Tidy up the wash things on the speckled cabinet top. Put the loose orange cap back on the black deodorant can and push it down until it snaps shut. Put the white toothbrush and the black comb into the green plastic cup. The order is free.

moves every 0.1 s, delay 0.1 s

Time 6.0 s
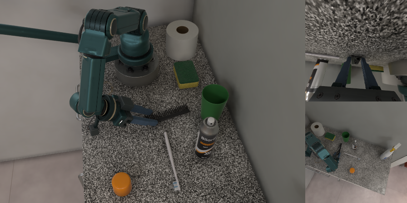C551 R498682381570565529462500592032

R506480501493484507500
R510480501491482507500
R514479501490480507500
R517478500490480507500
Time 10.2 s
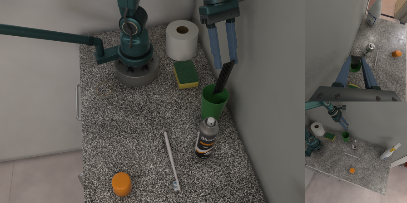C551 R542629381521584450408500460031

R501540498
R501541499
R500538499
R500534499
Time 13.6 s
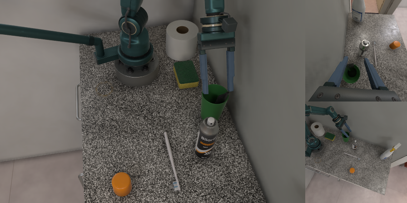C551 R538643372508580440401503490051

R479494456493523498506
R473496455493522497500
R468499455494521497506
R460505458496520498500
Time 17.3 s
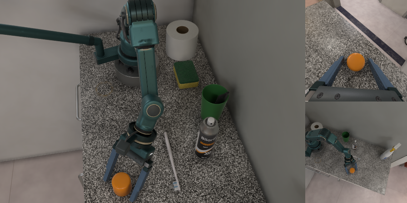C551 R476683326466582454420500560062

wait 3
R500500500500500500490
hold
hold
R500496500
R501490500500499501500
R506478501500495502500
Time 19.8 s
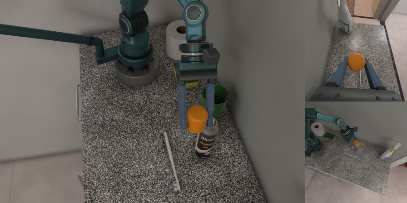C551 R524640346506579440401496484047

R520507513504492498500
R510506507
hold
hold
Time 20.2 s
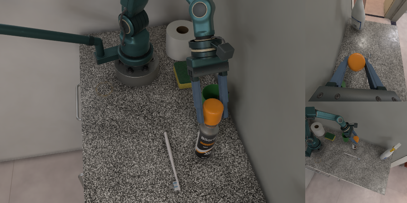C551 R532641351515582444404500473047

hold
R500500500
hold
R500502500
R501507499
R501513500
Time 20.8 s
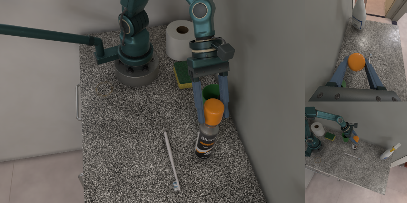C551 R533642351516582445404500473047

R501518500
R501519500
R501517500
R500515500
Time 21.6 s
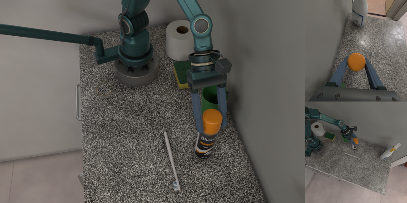C551 R533651351516582445404500473047

R500511501
R500512501
R500512501502500501500
hold
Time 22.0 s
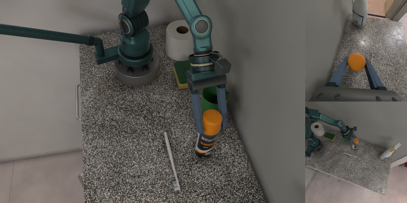C551 R533652351516581443404500473048

hold
hold
hold
R499513501
R499515500
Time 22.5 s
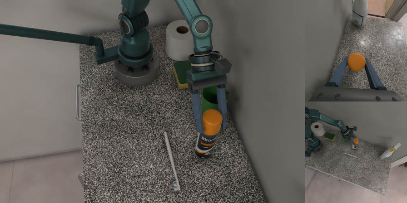C551 R533652351516581443404500473048

R499516500
R500517501
hold
hold
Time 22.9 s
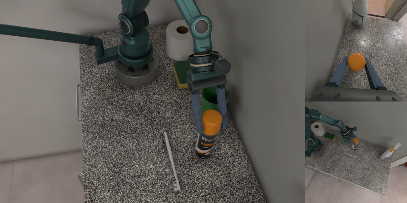C551 R533652351516581443404500473048

hold
hold
R499510500
R500505500
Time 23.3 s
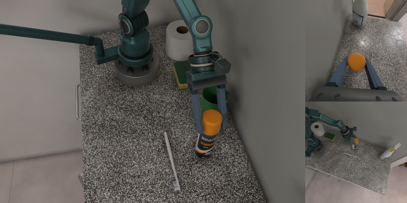C551 R533652351516581443404500473048

R500501500
R500497500
hold
R500497501
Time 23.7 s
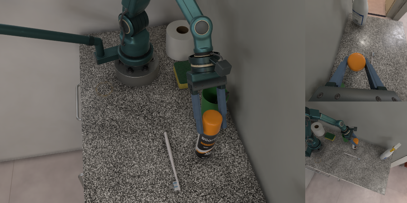C551 R533652351515582445404500473048

hold
R500498500
hold
hold
hold
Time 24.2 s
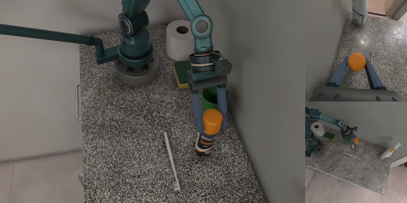C551 R533651351515582445404500473048

R500501500
R500503500
hold
R500502501500500500519
hold
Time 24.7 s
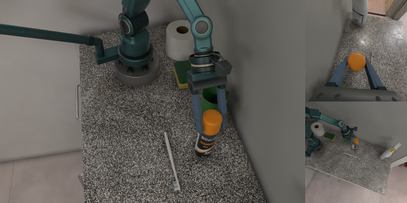C551 R533652351515582445404500473048

hold
hold
hold
hold
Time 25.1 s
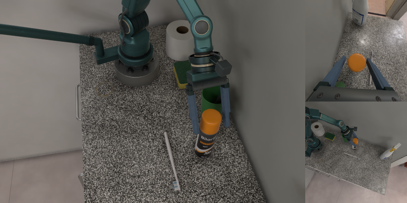C551 R533652351515582445404500473067

R499496501
R499490503
R498477506500501498500
R496468506500503496500
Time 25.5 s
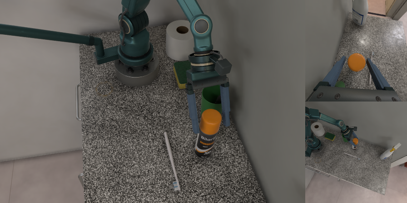C551 R533651352515582445404500473067

R492466492500506492500
R487473475500510490490
R477491461501512492500
R468510458503511497490
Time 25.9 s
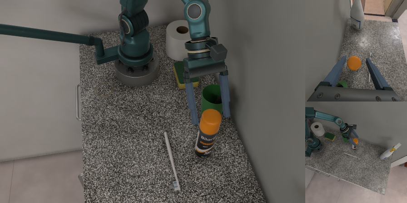C551 R531641350518581444403507479057

R462530468507508503500
R462543482511503507493
R467551498514499509500
R473553508515496509500
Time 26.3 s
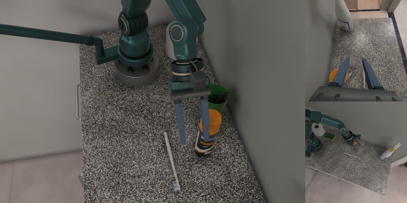C551 R520648338513585448401508489040

R480550513515494508500
R485544512513494506500
R491533509510495504500
R495523505507496502500
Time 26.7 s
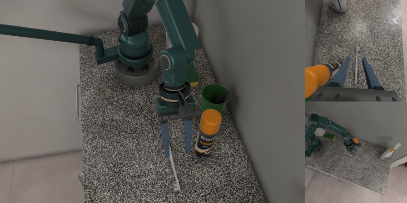C551 R512664341507593464401501484040

R498513502
hold
hold
hold
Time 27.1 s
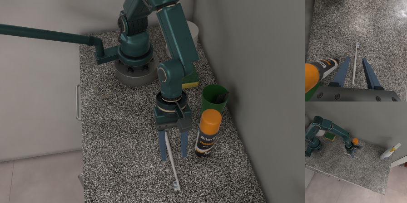C551 R511670342506595470402500481040

R500505499
R501511498
R501520497
R501525496
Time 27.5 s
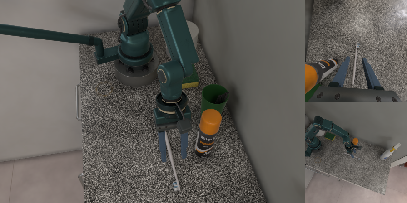C551 R511672342506595470402500481040

R500526496
R500523496
R500518496
R501514497
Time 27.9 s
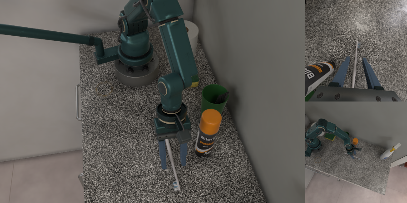C551 R511680341506595470402500481040

R501509498
hold
hold
R500501500500500500460
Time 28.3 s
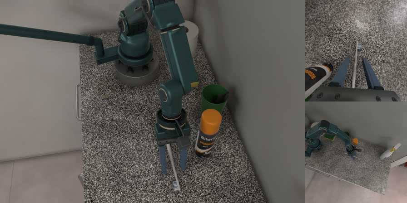C551 R511684340506595470402500481040

hold
hold
hold
hold
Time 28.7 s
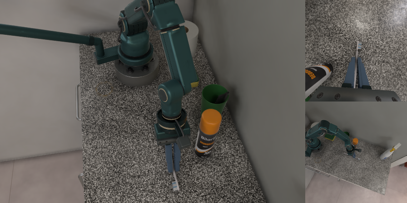C551 R511684340506595470402500481007

hold
R500495500500501500500
R500490500500503499500
R501486501502509497500
R501487502503514495500
R501489504505519494500
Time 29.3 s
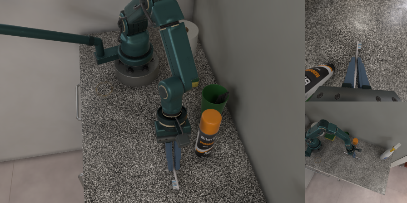C551 R511681340506595470401502486007

R501491505506521493500
R501492507507522493500
R501492508507522492500
R502492510508522492500
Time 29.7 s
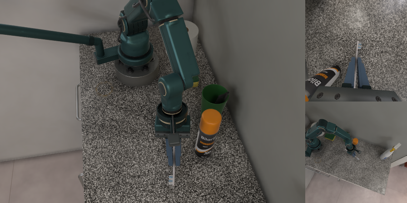C551 R512678342507597476401510511007

R502492511508522492500
R502492512509522493500
R502492512509522493500
R502493513510521493500
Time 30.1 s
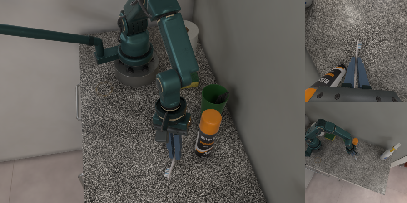C551 R512675346510598483408516536007

R503493513510521493500
R503493514511521493500
R503493514511521493500
R503493514511521493500
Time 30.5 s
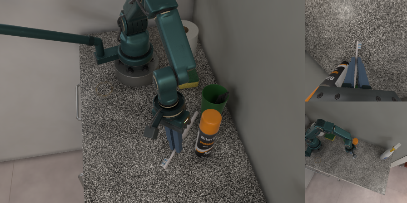C551 R513672350515599491422517560007

R503494514511521493500
R504493514512521494500
R504493515512521494500
R503493515512520494500
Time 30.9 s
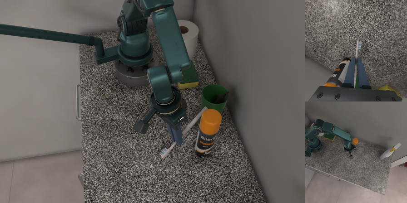C551 R514670355521598500440513579007

R503493515512520494500
R504492516513520494500
R504492516514520495500
R504492516514520495500
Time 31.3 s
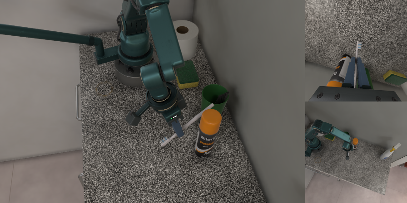C551 R515668360529595508461504592007

R504491516515519495500
R504491516515519495500
R505490517515519495500
R505490518515518496500
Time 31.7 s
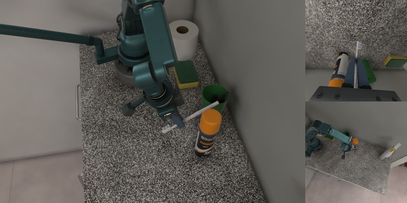C551 R516665365537592516482490598007

R505489519516518496500
R505489519517517496500
R505489519517517496500
R506489519518517497500
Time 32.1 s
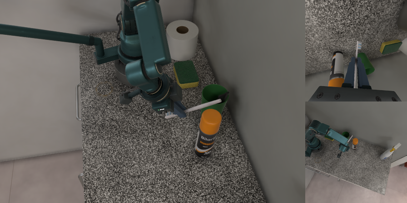C551 R518661372545586524502472596007

R506488520518517497500
R507487520519516497500
R507487520519516497500
R507487520519515498500
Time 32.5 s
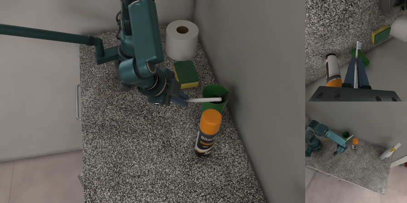C551 R520657378553579532519452586007

R507487520519515498500
R508487519519515498500
R508487518520515497500
R508486517520515497500
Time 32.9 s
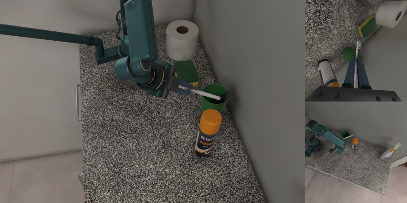C551 R522653385561570538532435569007

R509486515520514497500
R510486514520514497500
R510487513520514497500
R510487512520514498500
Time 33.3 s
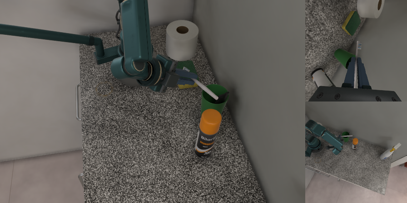C551 R525648390570558542539420546007

R510487510520514498500
R510486509520514498500
R510486507520514497500
R509487506520514497500
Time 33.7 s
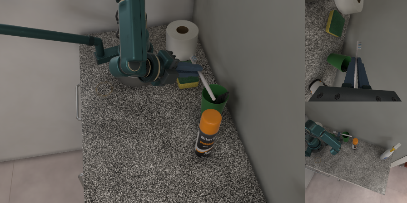C551 R528644393578547542543412519007

R509487505520513497500
R509488503521513498500
R509488502521513498500
R509489501521513498500
